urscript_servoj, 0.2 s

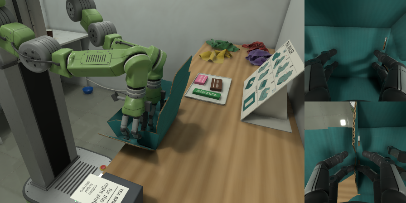R joints -11 -3 52 48 37 -120 -37, 519 -129 851, 0 -7 -100, 2 100 -7, 33, tips 18 -24 147, 18 25 146, -18 7 141, -18 -7 141. L joints -21 5 44 41 35 -109 -34, 520 26 817, 0 0 -100, 2 100 0, 90, tips 19 53 146, 18 -53 147, -18 -53 147, -18 54 147. Torso joints 770. Base. Camera 783 -632 1317, -32 80 -51, 92 39 2
servoj([-0.1945, -0.0607, 0.9097, 0.8343, 0.6452, -2.0942, -0.6473]) # right
rq_move(188) # right
set_thumb([0.018, -0.024, 0.147]) # right
set_index([0.018, 0.025, 0.146]) # right
set_middle([-0.018, 0.007, 0.141]) # right
set_ring([-0.018, -0.007, 0.141]) # right
servoj([-0.3719, 0.0865, 0.7637, 0.7235, 0.6136, -1.9075, -0.6012]) # left
rq_move(73) # left
set_thumb([0.019, 0.053, 0.146]) # left
set_index([0.018, -0.053, 0.147]) # left
set_middle([-0.018, -0.053, 0.147]) # left
set_ring([-0.018, 0.054, 0.147]) # left
set_torso([0.770])
set_base([0.000, 0.000, 0.0000])

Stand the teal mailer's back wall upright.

servoj([-0.1961, -0.0784, 0.9020, 0.8442, 0.6355, -2.0769, -0.6545]) # right
rq_move(189) # right
set_index([0.018, 0.024, 0.146]) # right
set_middle([-0.018, 0.000, 0.138]) # right
set_ring([-0.018, 0.000, 0.138]) # right
servoj([-0.3723, 0.0946, 0.7500, 0.7155, 0.6067, -1.8959, -0.6051]) # left
rq_move(76) # left
set_index([0.018, -0.051, 0.147]) # left
set_ring([-0.018, 0.049, 0.148]) # left
